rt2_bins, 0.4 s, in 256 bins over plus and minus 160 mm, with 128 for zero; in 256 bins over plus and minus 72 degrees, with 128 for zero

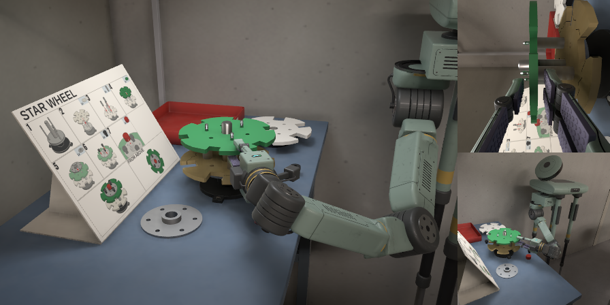R 603 328 997, 50 -87 0, 1 1 -100, 25. Base. Camera 371 1198 1380, 26 -88 -39, -96 -28 -1

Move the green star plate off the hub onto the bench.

0 134 116 128 128 129 128 254 128 128 128
